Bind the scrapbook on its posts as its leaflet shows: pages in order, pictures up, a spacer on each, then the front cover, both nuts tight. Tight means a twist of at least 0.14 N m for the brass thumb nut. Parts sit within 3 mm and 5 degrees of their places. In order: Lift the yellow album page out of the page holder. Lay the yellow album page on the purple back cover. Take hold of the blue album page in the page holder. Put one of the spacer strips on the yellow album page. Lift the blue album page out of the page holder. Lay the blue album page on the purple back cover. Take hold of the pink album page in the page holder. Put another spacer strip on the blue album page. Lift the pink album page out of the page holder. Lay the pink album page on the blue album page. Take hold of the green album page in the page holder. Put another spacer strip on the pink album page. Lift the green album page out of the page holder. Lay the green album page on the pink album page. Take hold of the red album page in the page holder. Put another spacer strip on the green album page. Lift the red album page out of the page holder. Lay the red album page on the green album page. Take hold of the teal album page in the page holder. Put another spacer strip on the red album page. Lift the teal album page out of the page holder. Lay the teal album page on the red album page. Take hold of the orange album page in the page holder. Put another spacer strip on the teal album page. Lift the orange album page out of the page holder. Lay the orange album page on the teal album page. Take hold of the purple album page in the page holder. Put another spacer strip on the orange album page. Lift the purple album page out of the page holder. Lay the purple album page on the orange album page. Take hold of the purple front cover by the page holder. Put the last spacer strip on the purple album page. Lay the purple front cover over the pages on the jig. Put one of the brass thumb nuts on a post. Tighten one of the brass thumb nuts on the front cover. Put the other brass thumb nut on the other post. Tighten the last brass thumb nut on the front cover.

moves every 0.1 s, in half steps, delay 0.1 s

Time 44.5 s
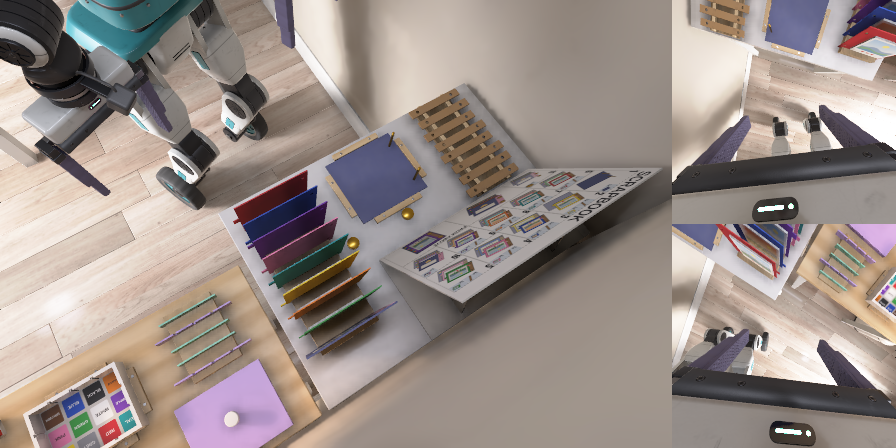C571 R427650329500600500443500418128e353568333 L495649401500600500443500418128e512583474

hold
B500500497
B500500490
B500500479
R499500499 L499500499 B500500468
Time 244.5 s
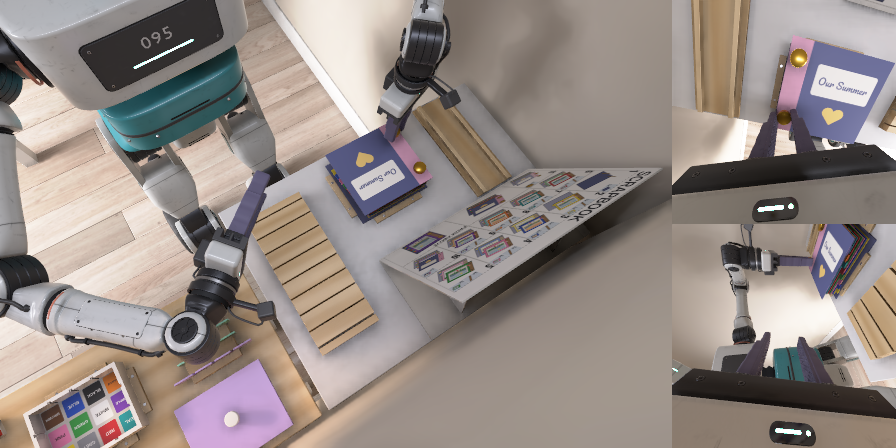C571 R476661324527518595480597487050e385657278 L540699373500600500432500427025e547624448

L500502500500618500500
L500502500500618500500e499498498
L500502500500618500500
L500502500500618500500
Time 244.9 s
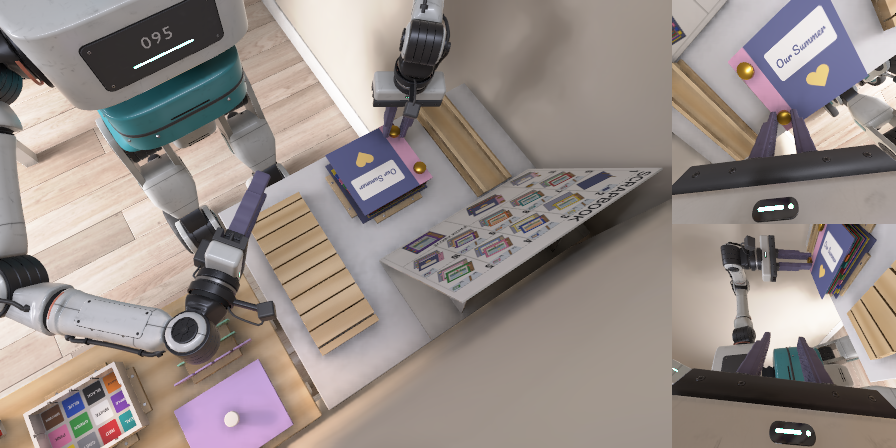C571 R476661324527518595480597487050e385657278 L540699373500600500400500507025e547624447

L500502500500618500500
L500502500500618500500e499496503
L500502500500618500500
L500502500500618500500
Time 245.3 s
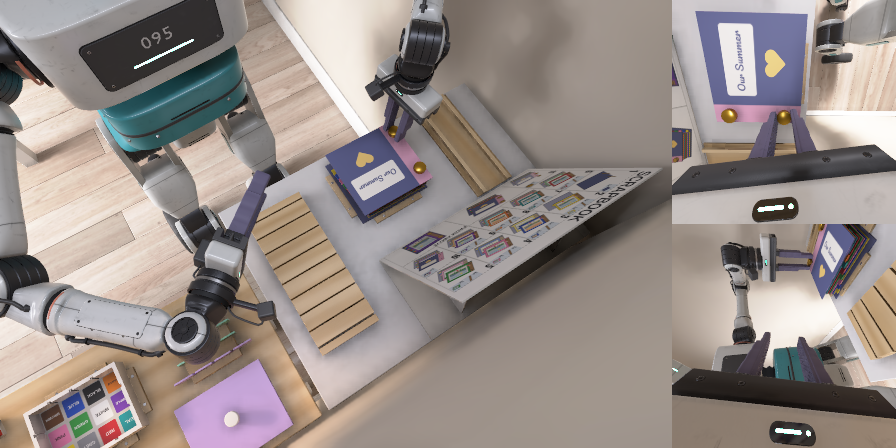C571 R476661324527518595480597487050e385657278 L540699373500600500443500582025e547624447

L500502500500618500500
L500502500500618500500
L500502500500618500500
L500502500500618500500e498496501
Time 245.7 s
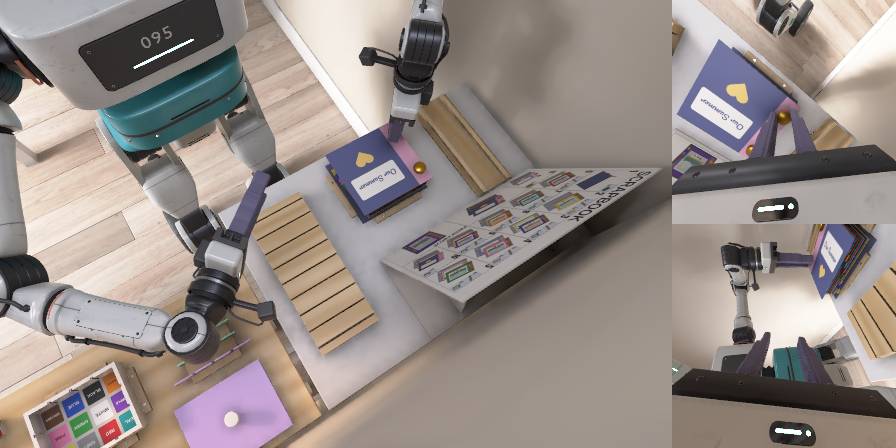C571 R476661324527518595480597487050e385657278 L540699373500600500528500596025e547625448

L500502500500616500500
L500502500500610500500
L500502500500598500510
L500502500500560500507
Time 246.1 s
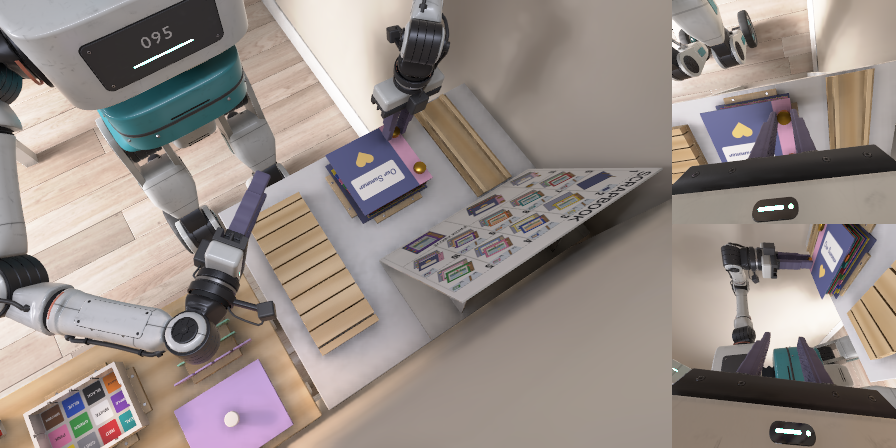C571 R476661324527518595480597487050e385657278 L540699373500600500591500541025e547624448

hold
L500502500500502500500
hold
hold
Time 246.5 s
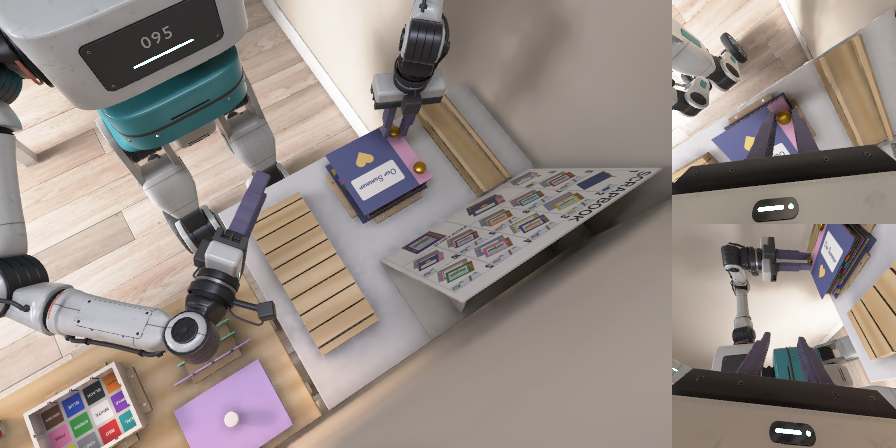C571 R476661324527518595480597487050e385657278 L540699373500600500599500515032e547625448

hold
hold
L500500500500458500500
L500500500500414500500
L500500500500394500500e499494498
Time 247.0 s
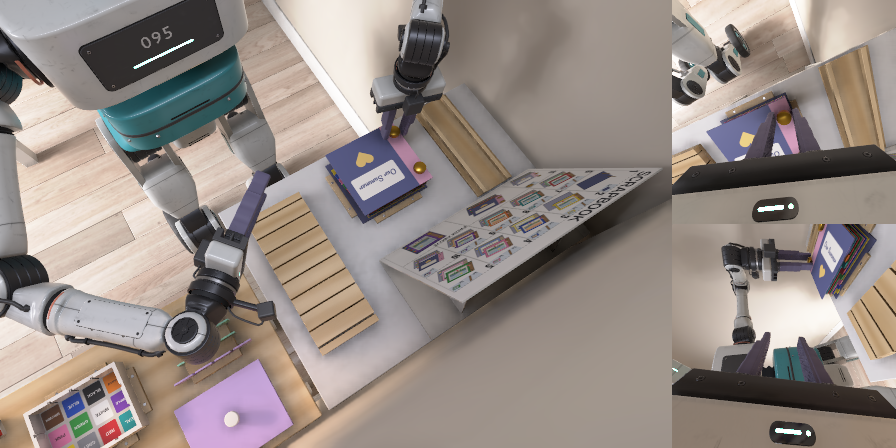C571 R476661324527518595480597487050e385657278 L540699373500600500593500536032e547625448

L500498500500386500500
L500498500500382500500
L500500500500382500500
L500502500500382500500
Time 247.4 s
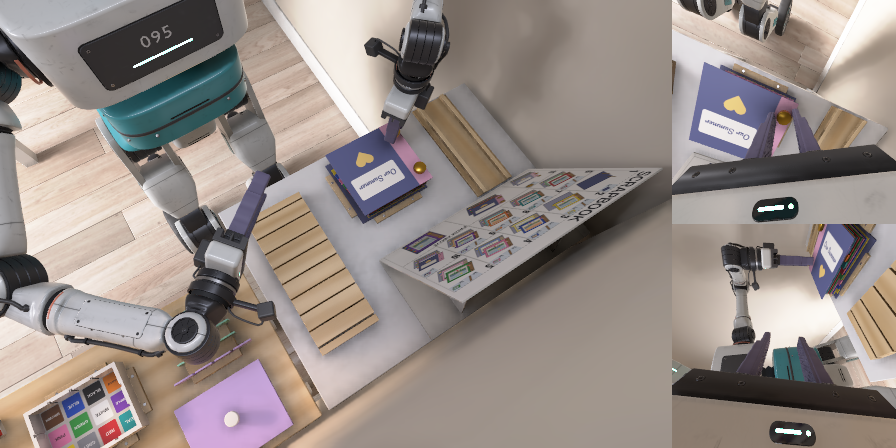C571 R476661323527518595480597487050e385656278 L540699373500600500533500594032e547624448

L500500500500382500500
Re499500498 L500500500500382500500e499494498
L500500500500382500500
L500498500500384500500
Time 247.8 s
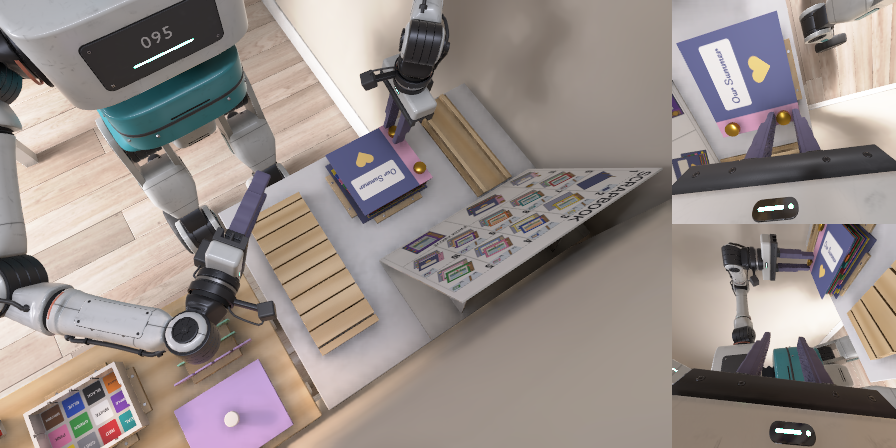C571 R476661324527518595480597487050e385656278 L540699373500600500447500585032e547624448

L499500503501382502500
L500500500500382500500
L500502500500382500500
L500500500500382500500e499494496
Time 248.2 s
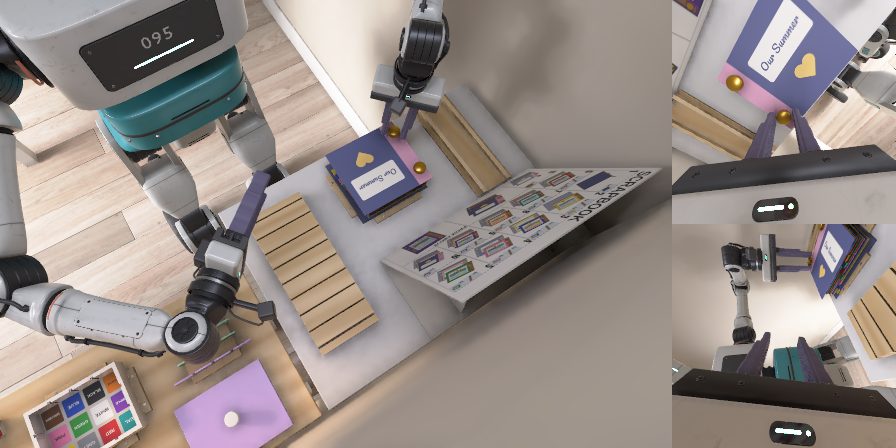C571 R476661324527518595480597487050e385656278 L540699373500600500401500513032e547625448

L500500500500382500500
L499500498500382500500
L500502500501382502500
L500500500500382500500
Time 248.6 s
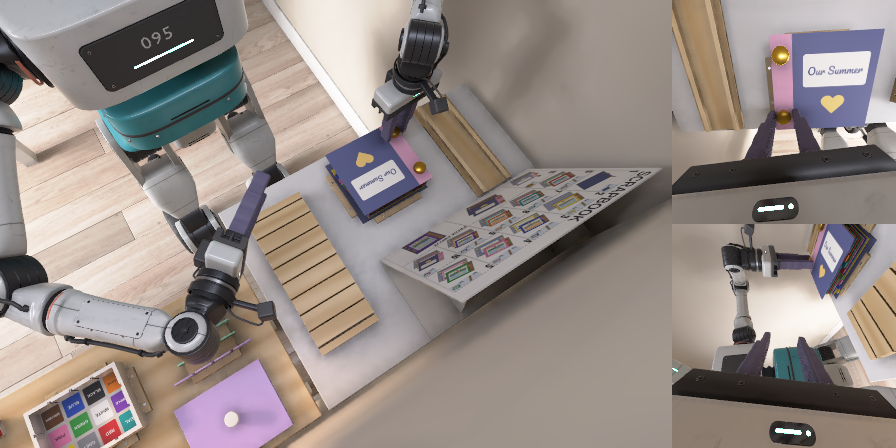C571 R476661324527518595480597487050e385656278 L540699373500600500428500431032e547624448

L500500500500382500500
L500500500500384500500
L500500500500382500500e498494501
L500500500500382500500
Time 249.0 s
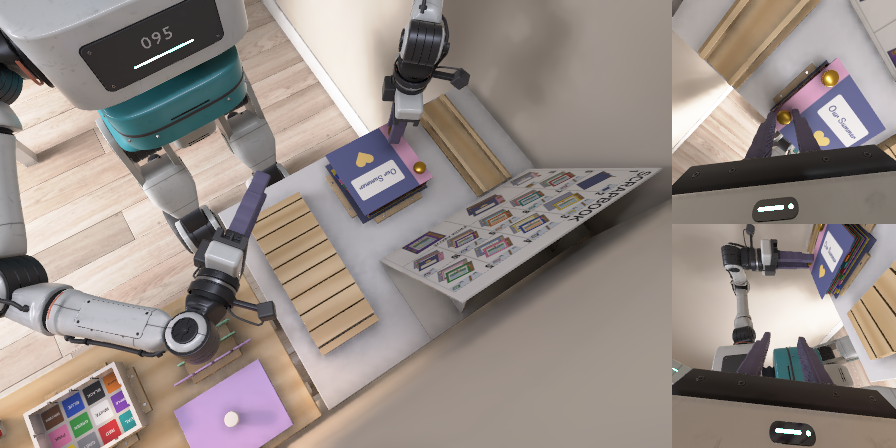C571 R476661324527518595480597487050e385656278 L540699373500600500508500400032e547625447

L500498500498384501500
L500500500500390500500
L500500500500402500480
L500500500500440500500
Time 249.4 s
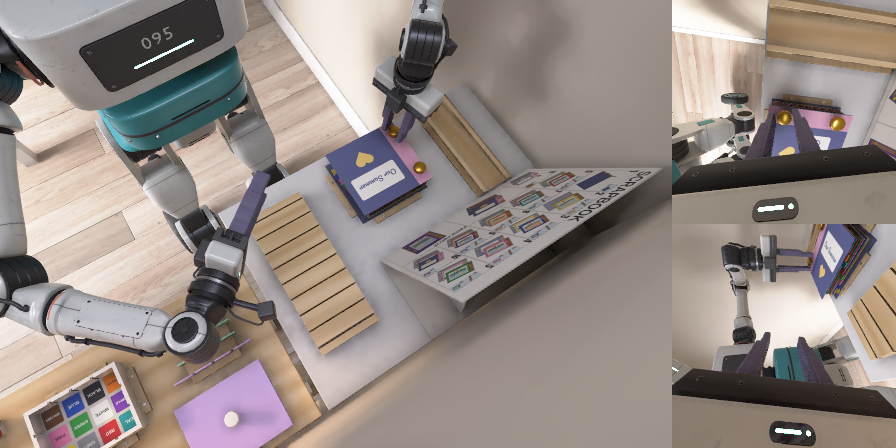C571 R476661324527518595480597487050e385657278 L540699373500600500580500440032e547624448

hold
hold
hold
hold
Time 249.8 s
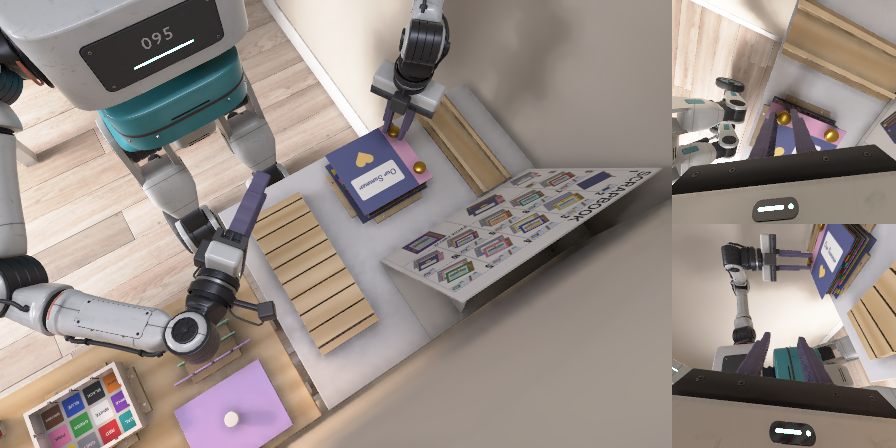C571 R476661324527518595480597487050e385657278 L540699373500600500589500455025e547625448

L499500498500508500500
L499500498500542500500
L500500500500580500500
L500500500500604500500e498492501
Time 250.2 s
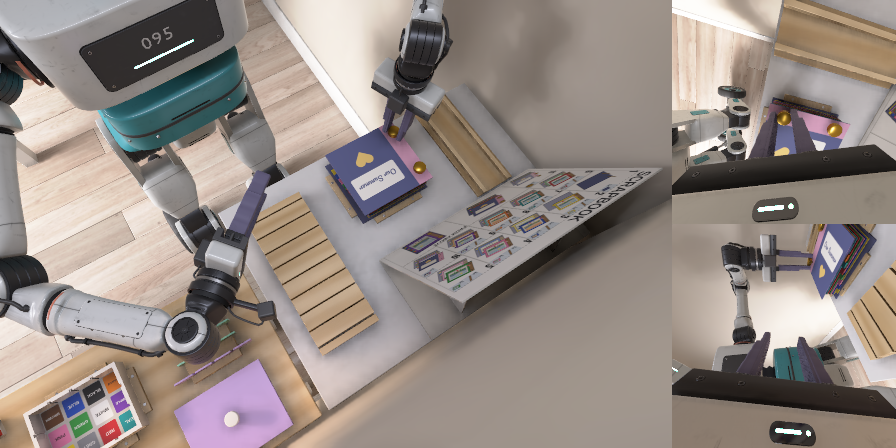C571 R476661324527518595480597487050e385657278 L540699373500600500577500437025e547625448

L500500500500614500500
L500500500500618500500
L498500501500618500500
L498500501500618500500
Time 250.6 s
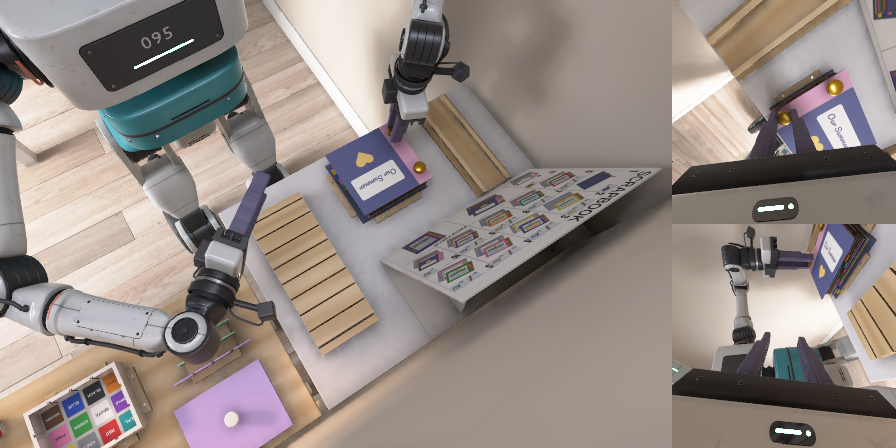C571 R476661323527518595480597487050e385656278 L540699373500600500502500400025e547624448

L498500501500618500500
L498500501500618500500
L498500501500618500500e497492499
L498500501500618500500
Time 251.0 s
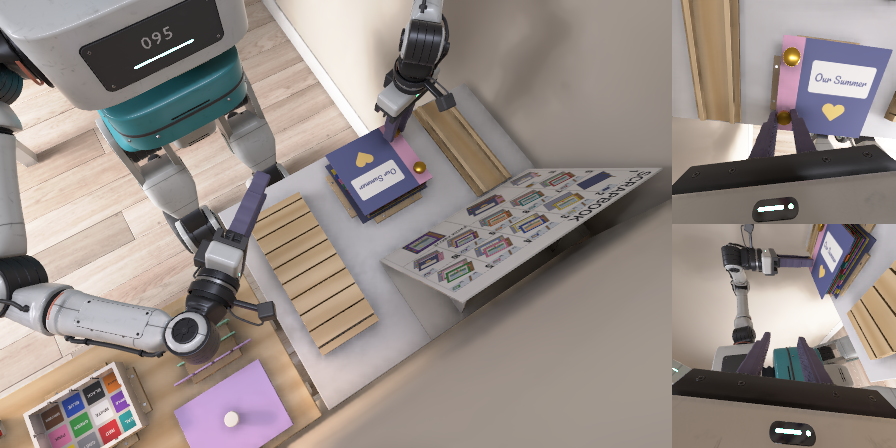C571 R476661323527518595480597487050e385656278 L540699373500600500424500435025e547625448

L500500500500618500500
L501500502500618500500
L501500502500618500500
L501500502502618499500
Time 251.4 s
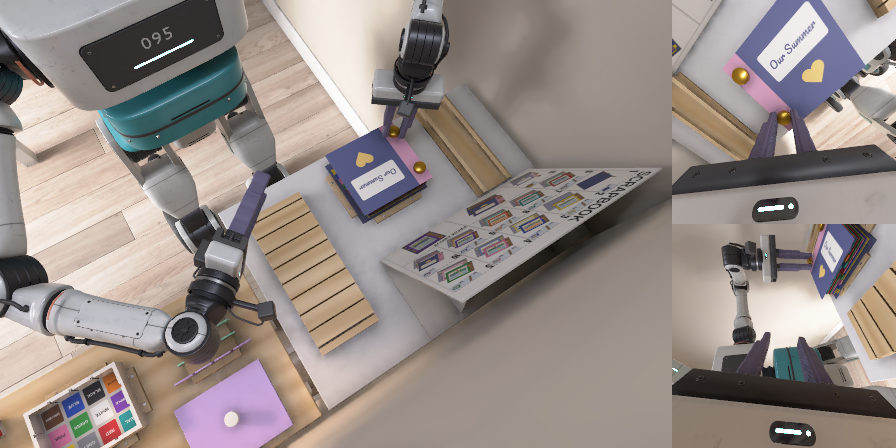C571 R476661323527518595480597487050e385656278 L540699373500600500402500518025e547624448

L501500502502618499500
L501500502500618500500
L501500502500618500500e498496501
L501500502500618500500
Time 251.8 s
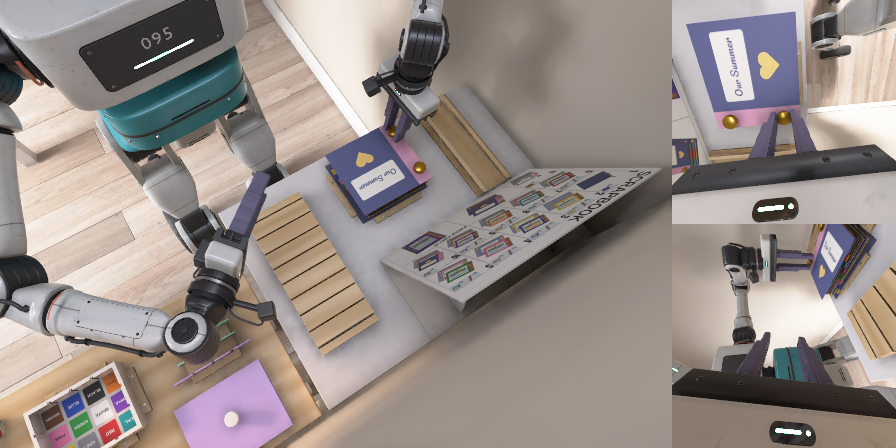C571 R476661323527518595480597487050e385656278 L540699373500600500452500588025e547625448

L502500499500618500500
L502500499500618500500
L502500499500618500500
L500500500500618500500
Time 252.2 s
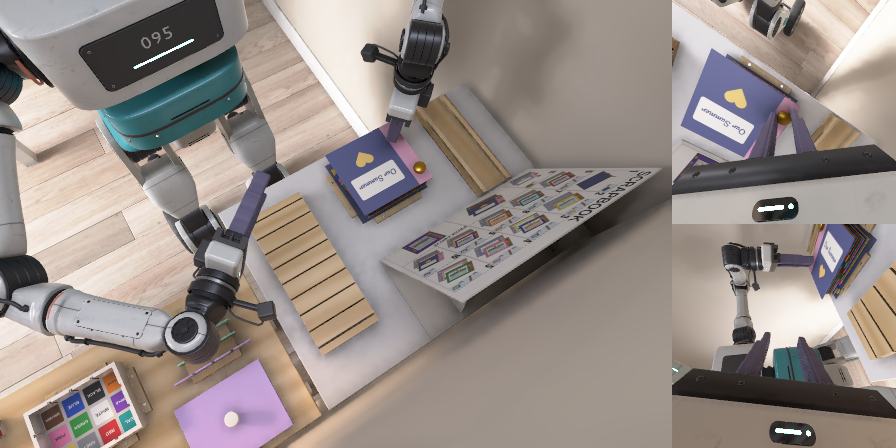C571 R476661324527518595480597487050e385656278 L540699373500600500539500592025e547624448

L500500500500616500500e498494501
L500500500500610500500
L500500500500598500510
L500500500500560500507
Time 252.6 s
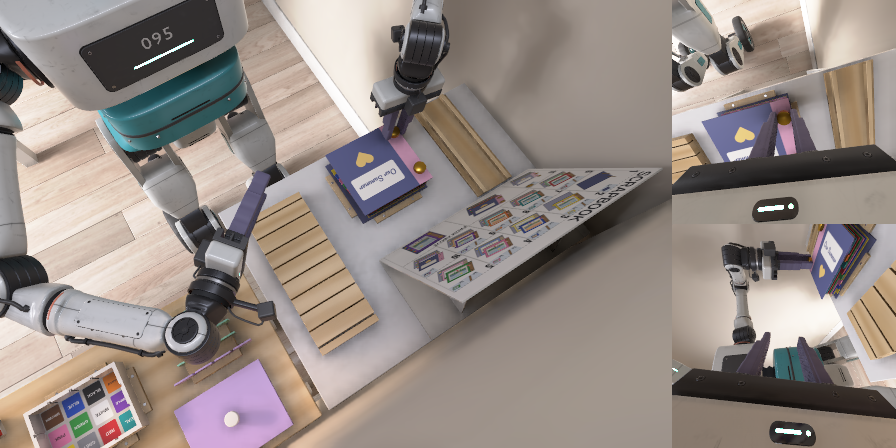C571 R476661324527518595480597487050e385657278 L540699373500600500595500533025e547624448

hold
hold
L500500500500500500500
hold
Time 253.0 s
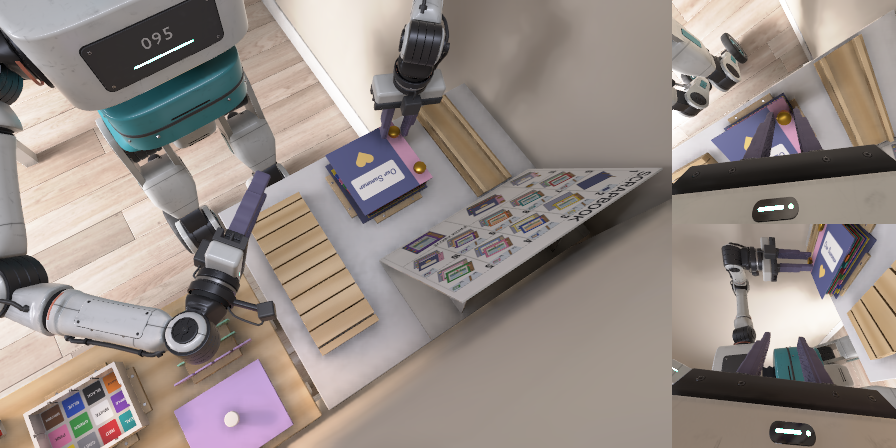C571 R476661324527518595480597487050e385656278 L540699373500600500599500516032e547624448

hold
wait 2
L500500500500458500500
L500500500500414500500
L500500500500394500500
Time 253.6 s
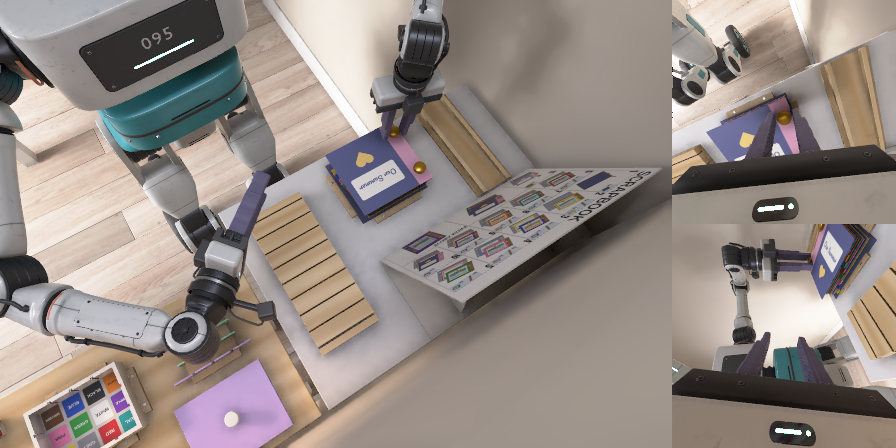C571 R476661324527518595480597487050e385656278 L540699373500600500593500536032e547624448

L500500500500386500500e499496503
L500500500500382500500
L499500498500382500500
L500500500500382500500
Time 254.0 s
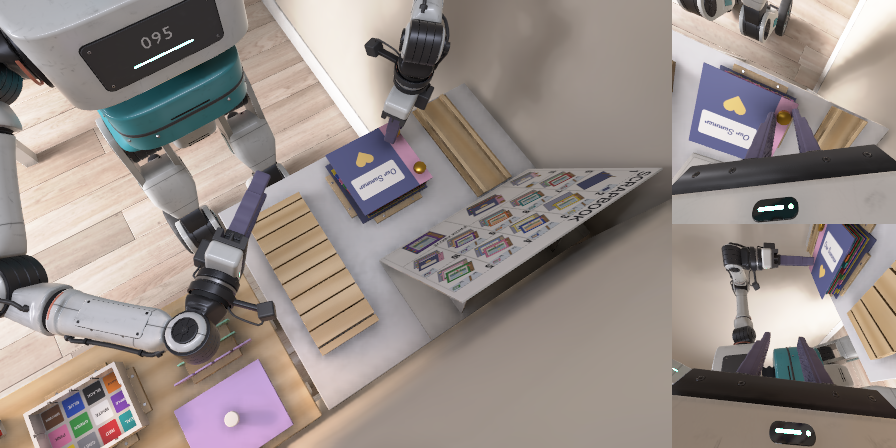C571 R476661324527518595480597487050e385656278 L540699373500600500533500594032e547624448

L500500500500382500500
L500500500500382500500e499494496
L500500500502382499500
L500500500502382499500
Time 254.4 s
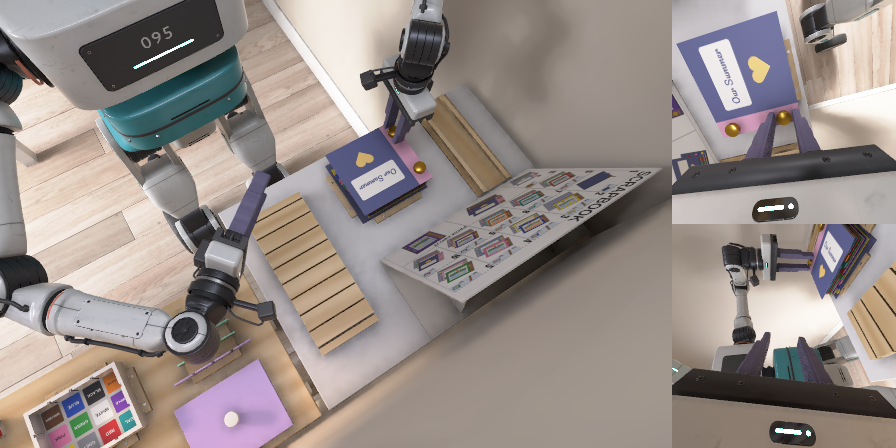C571 R476661324527518595480597487050e385656278 L540699373500600500448500585032e547624448

L501502502500382500500
L502500499500382500500
L500500500500384500500
L500500500500384500500
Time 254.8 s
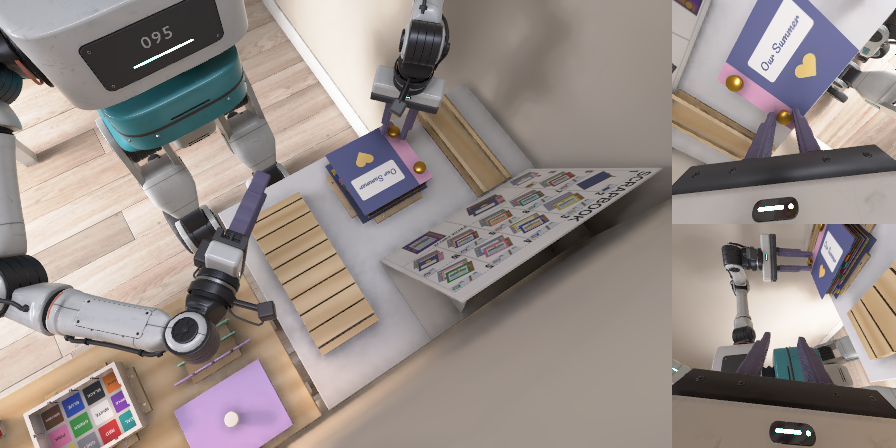C571 R476661324527518595480597487050e385656278 L540700373500600500401500513032e547624448

L498500501500382500500e498496501
L500500500500382500500
L499498498500382500500
L500500500500382500500
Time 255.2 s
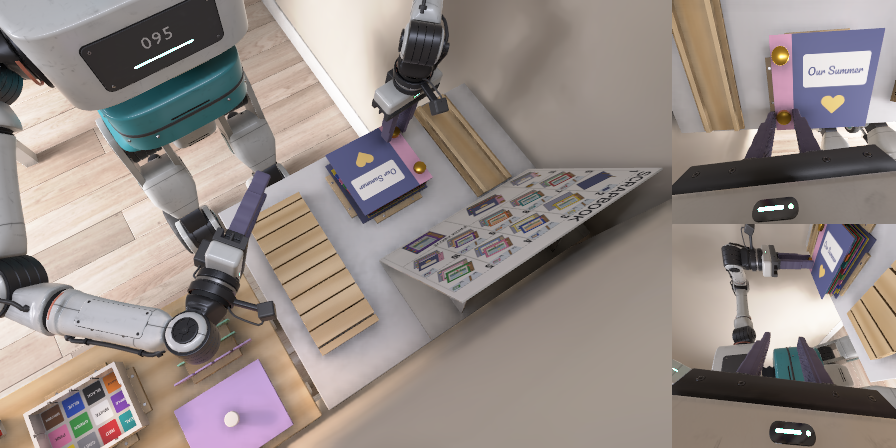C571 R476661324527518595480597487050e385656278 L540699373500600500427500431032e547624448

L500500500500382500500
L500500500500382500500e499496503
L500500500498382501500
L500500500498382501500
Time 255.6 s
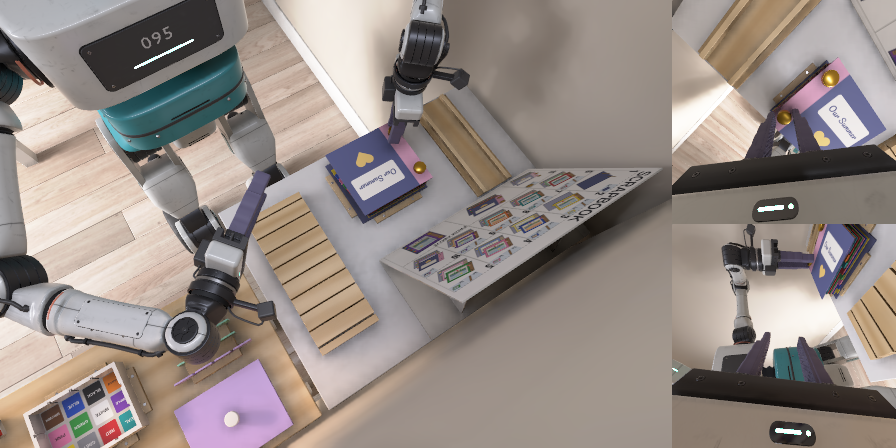C571 R476661324527518595480597487050e385656278 L540699373500600500508500400032e547624447

L500500500500384500500
L500500500500390500500
L500500500500402500480
L500500500500440500500e498492501
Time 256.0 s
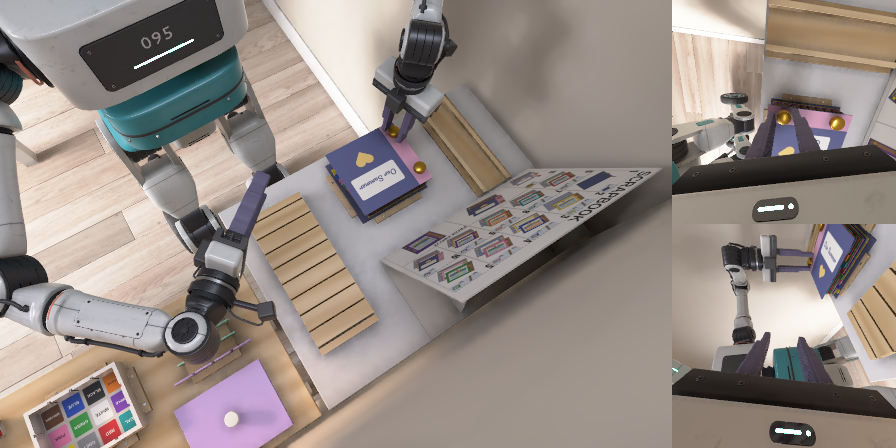C571 R476661323527518595480597487050e385656278 L540699373500600500580500440032e547625448

hold
L500500500500498500500
L500500500500508500500
L500500500500542500500
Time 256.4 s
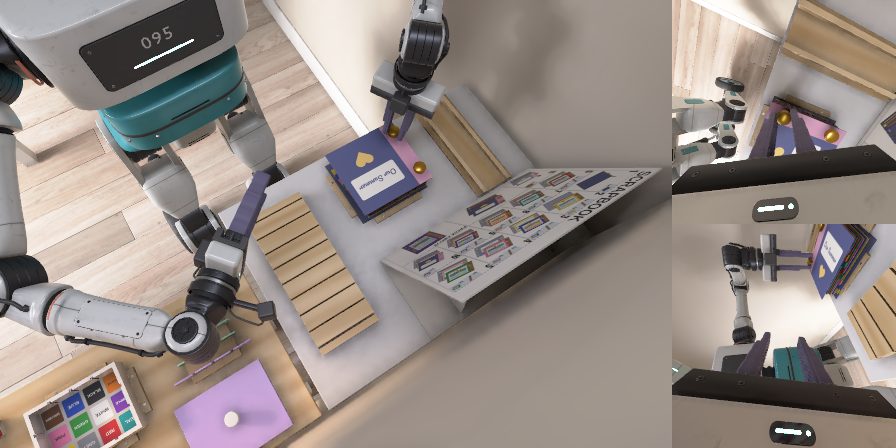C571 R476661324527518595480597487050e385656278 L540700373500600500589500454025e547624448

L500500500500582500500
L500500500500604500500
L500500500500614500500
L500500500500618500500
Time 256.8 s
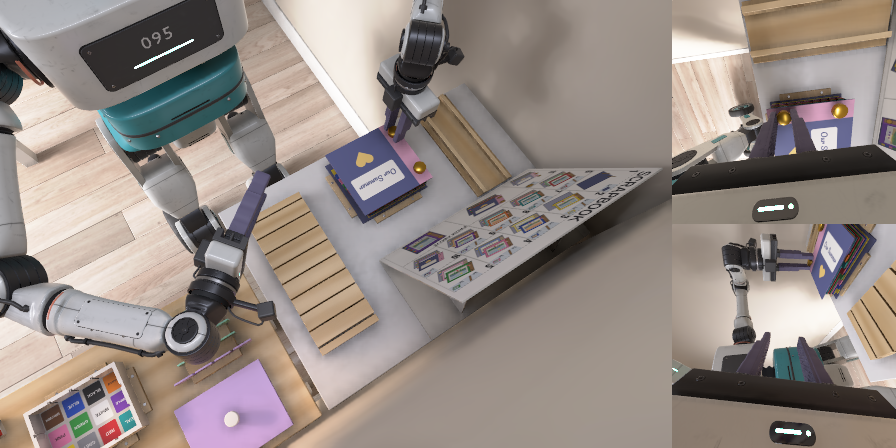C571 R476661324527518595480597487050e385656278 L540700373500600500545500411025e547624448

L500500500500618500500
L500500500500618500500e499494496
L500500500500618500500
L500500500500618500500
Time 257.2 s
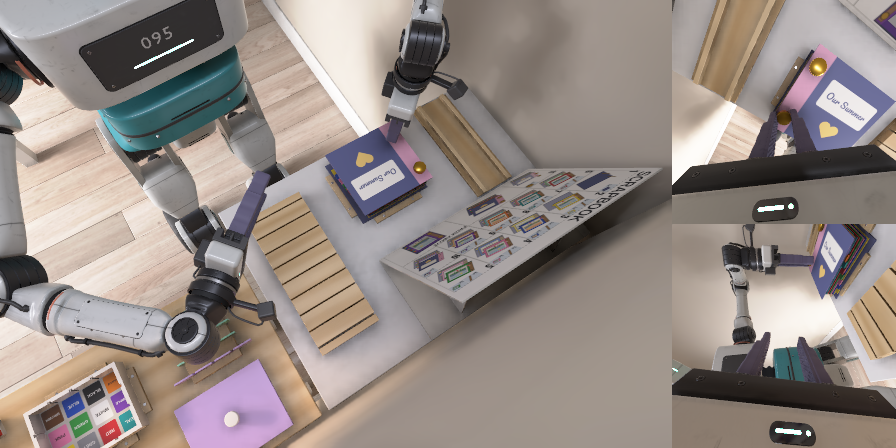C571 R476661323527518595480597487050e385656278 L540700373500600500459500409025e547624448

L500500500500618500500
L500500500500618500500
L500500500500618500500
L500500500500618500500
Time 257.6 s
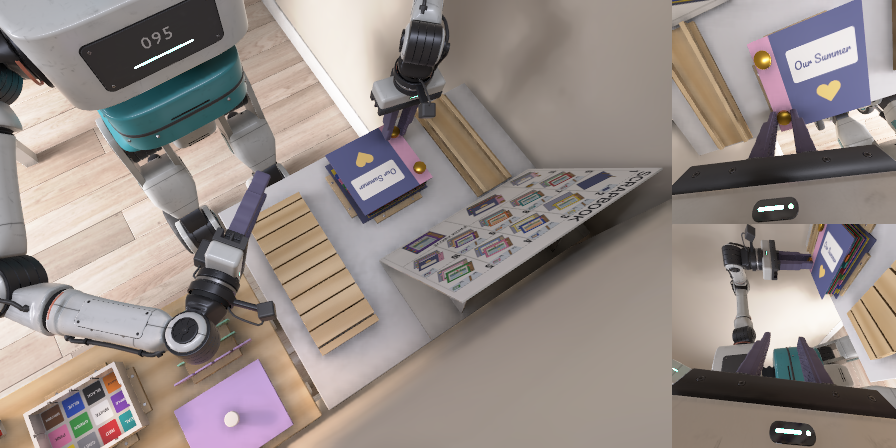C571 R476661324527518595480597487050e385656278 L540700373500600500403500475025e547624448

L500500500500618500500e498494501
L500500500500618500500
L500500500500618500500
L500500500500618500500
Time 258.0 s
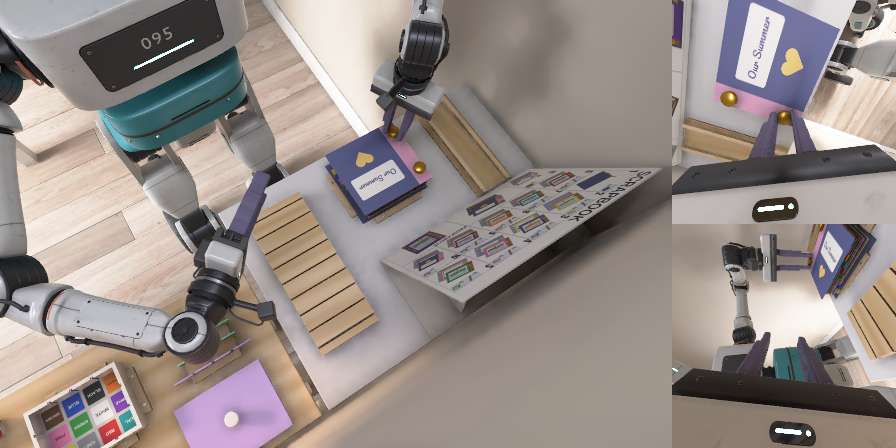C571 R476661324527518595480597487050e385657278 L540700373500600500419500559025e547624447

L500500500500618500500
L500500500500618500500
L500500500500618500500e499496498
L500500500500618500500
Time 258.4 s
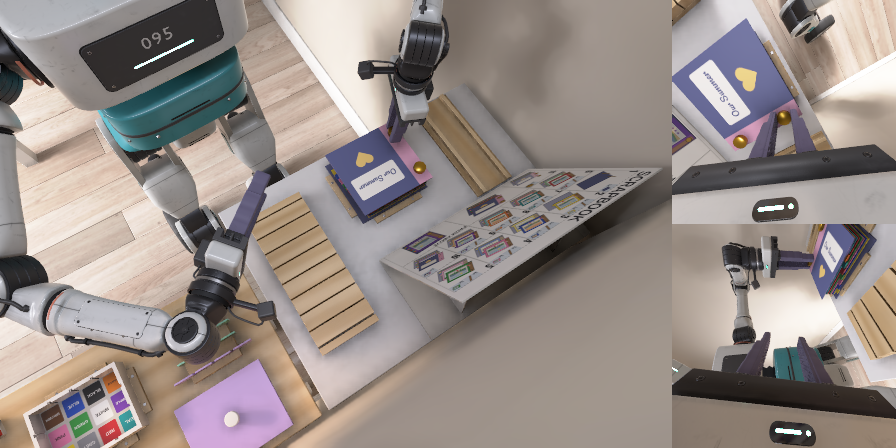C571 R476661324527518595480597487050e385656278 L540700373500600500495500600025e547625447

L500500500500618500500
L500500500500618500500
L500500500500616500500
L500500500500610500500e498494501
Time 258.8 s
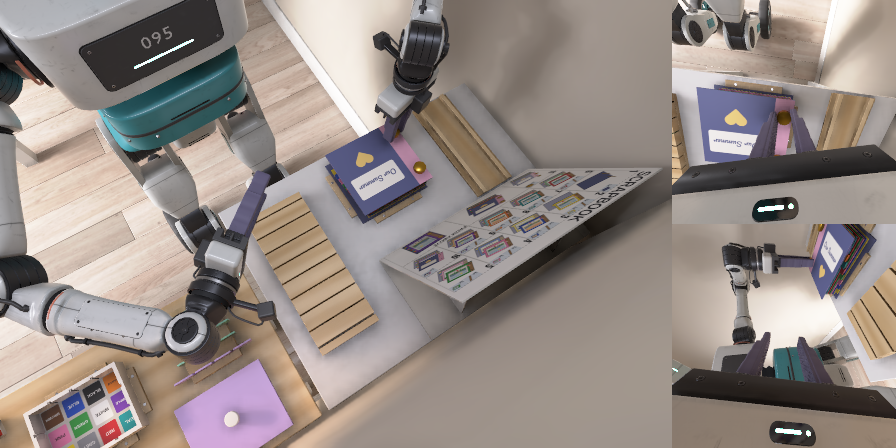C571 R476661324527518595480597487050e385656278 L540700373500600500575500567025e547625448

L500500500500598500510
L500500500500560500507
hold
hold
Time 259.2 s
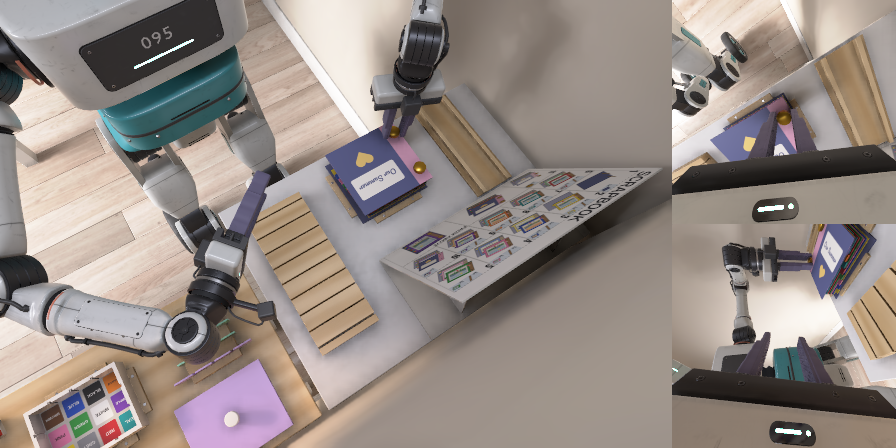C571 R476661324527518595480597487050e385656278 L540700373500600500599500515035e547624448

hold
L500500500500500500500
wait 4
L500500500500458500500
L500500500500414500500
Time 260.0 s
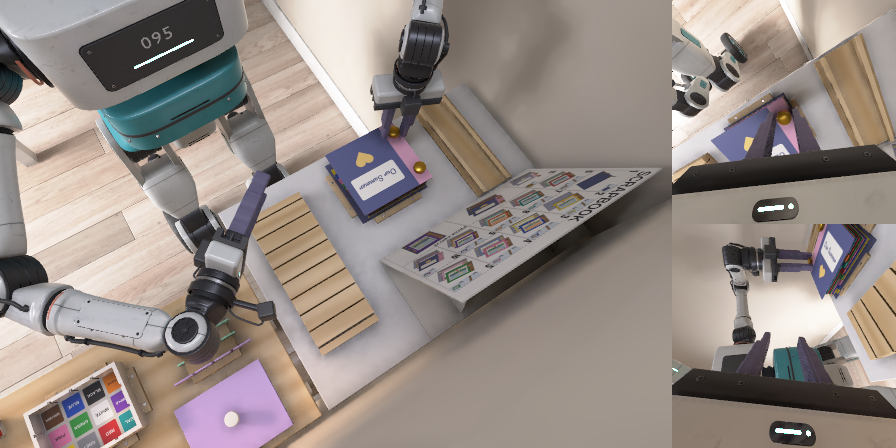C571 R476661324527518595480597487050e385656278 L540700373500600500599500515032e547624448

L500500500500394500500
L500500500500386500500
L500500500500382500500
L500500500500382500500e498494501
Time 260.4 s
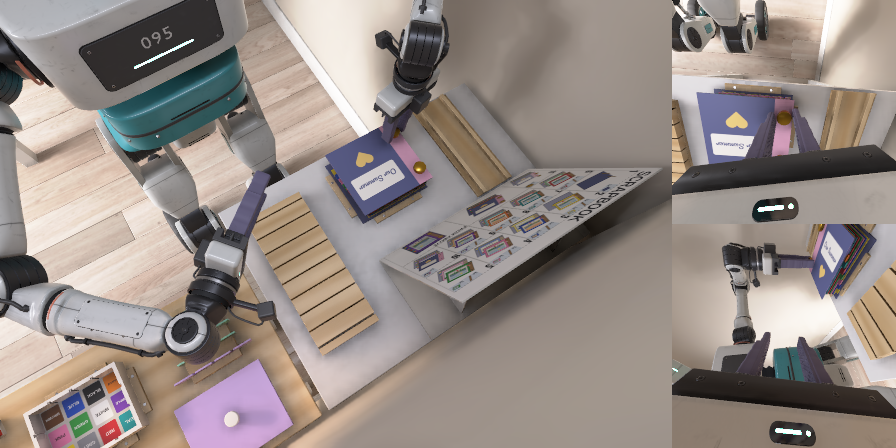C571 R476661324527518595480597487050e385656278 L540700373500600500563500578032e547625448

L500500500500382500500
L502498499500382500500
L501500502500382500500
L500500500500382500500
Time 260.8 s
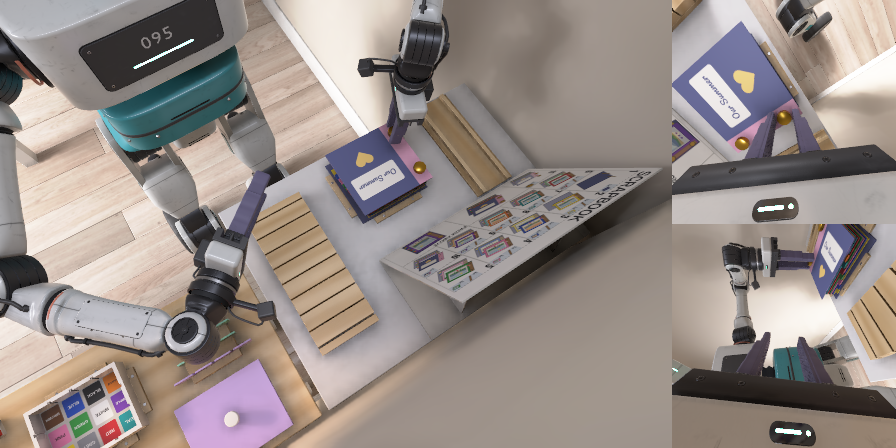C571 R476661324527518595480597487050e385656278 L540700373500600500479500598032e547624448

L498502501500382500500
L500500500500382500500e499494496
L500500500501382502500
L499498498500382500500
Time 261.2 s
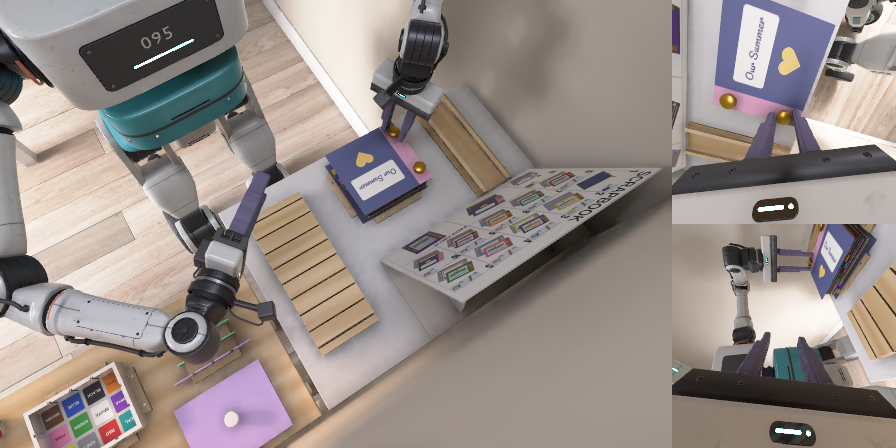C571 R476661324527518595480597487050e385656278 L540700373500600500411500545032e547624448

L500502500502382499500
L500500500500384500500
L500500500500382500500
L500500500500382500500
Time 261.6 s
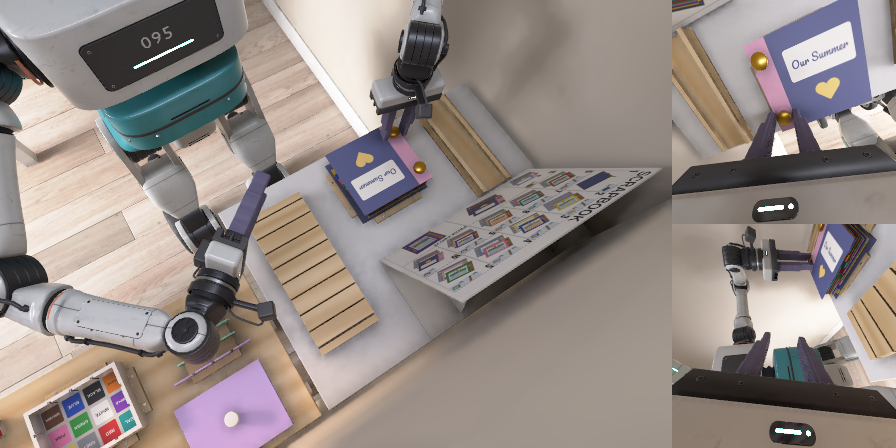C571 R476661323527518595480597487050e385656278 L540700373500600500414500449032e547625447

L500500500498382501500e496494501
L500500500498382501500
L500498500500382500500
L500500500501382502500
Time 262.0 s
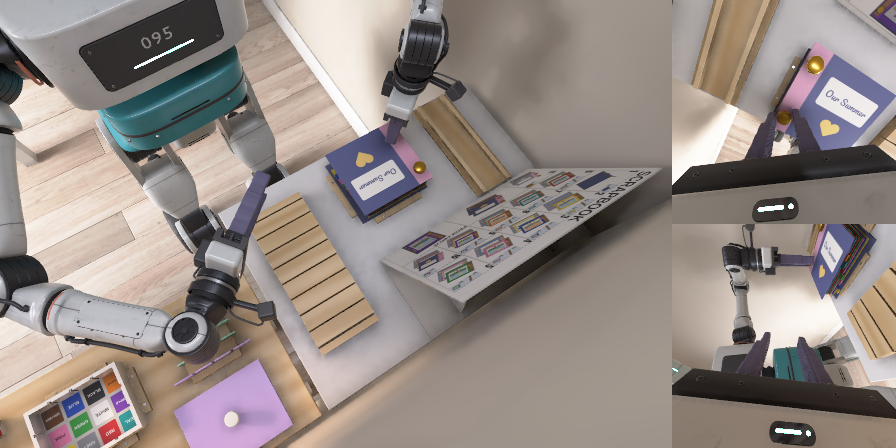C571 R476661324527518595480597487050e385656278 L540700373500600500475500403032e547624448

L500500500500382500500
L500500500500384500500
L500500500500390500500
L500500500500402500480e499498503
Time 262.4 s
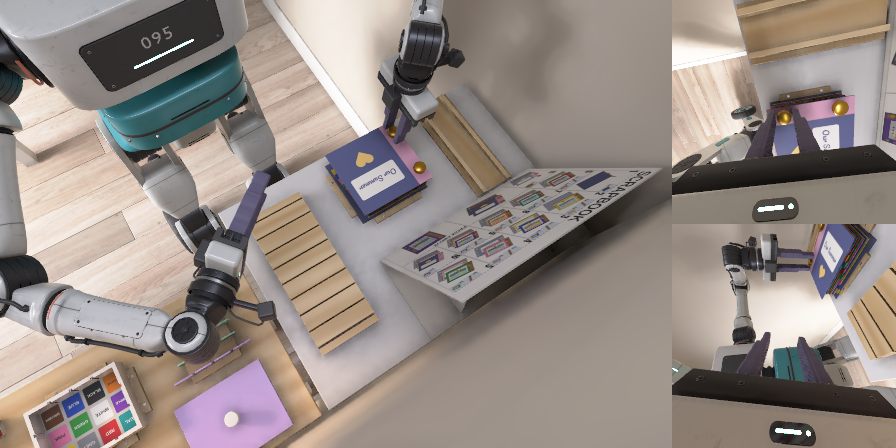C571 R476661324527518595480597487050e385656278 L540700373500600500559500419032e547625447

L500502500500442500500
L500500500500480500500
L500500500
L500500500500508500500
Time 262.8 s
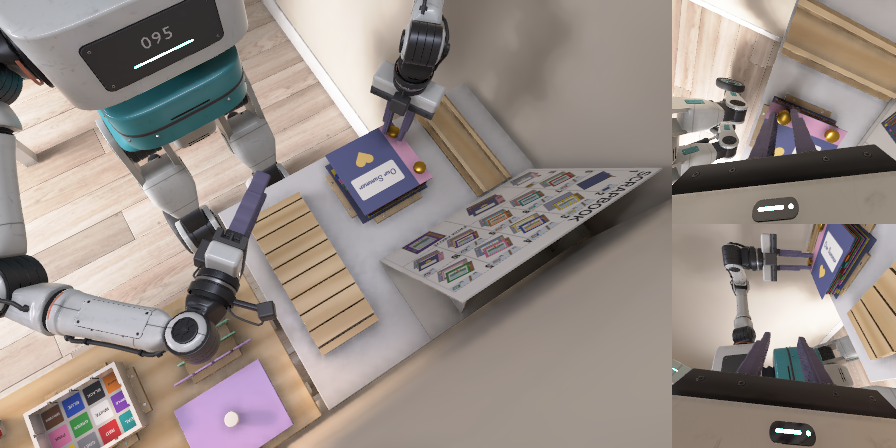C571 R476661324527518595480597487050e385656278 L540700373500600500589500455025e547624447

L500500500500544500500
L500500500500582500500
L500500500500604500500
L500500500500614500500e499496503
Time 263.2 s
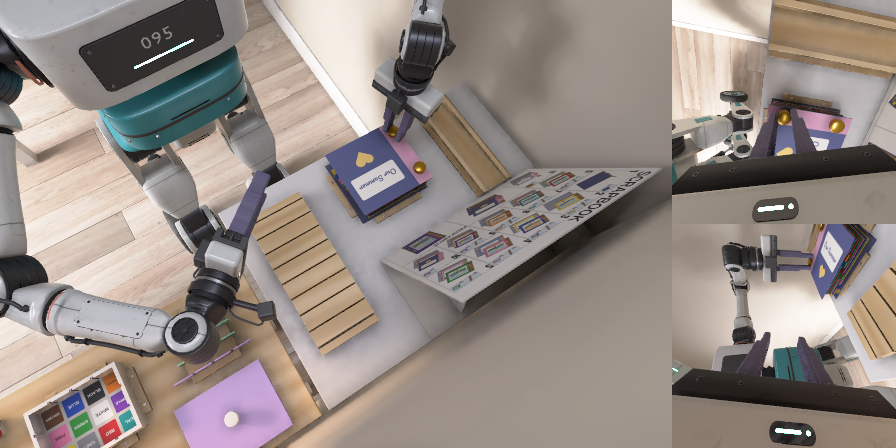C571 R476661324527518595480597487050e385656278 L540700373500600500570500429025e547625447

L500500500500616500500
L500500500500618500500
L500500500500618500500
L500500500500618500500
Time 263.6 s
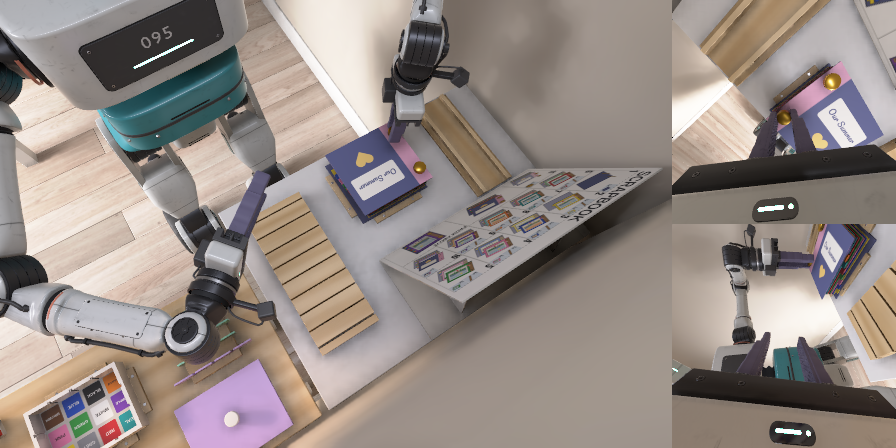C571 R476661324527518595480597487050e385656278 L540700373500600500491500400025e547624447

L500500500500618500500e498496501
L500500500500618500500
L500500500500618500500
L500500500500618500500
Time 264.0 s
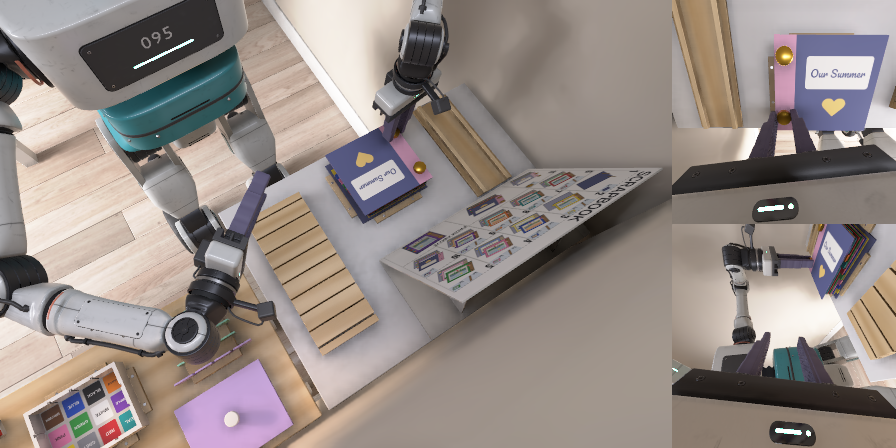C571 R476661324527518595480597487050e385656278 L540700373500600500417500444025e547624448

L500500500500618500500
L500500500500618500500e497492499
L500500500500618500500
L500500500500618500500
